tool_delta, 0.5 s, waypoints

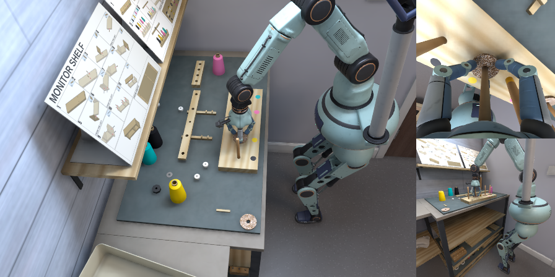R 43 1123 882, 0 100 -1, 5 1 100, 40, tips 0 -27 146, 25 14 146, -24 14 146. Base. Camera 2053, -6 79 61, 100 8 0

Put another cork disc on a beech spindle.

R500500493500500500529t500484500i513508500m486508500 B500500500
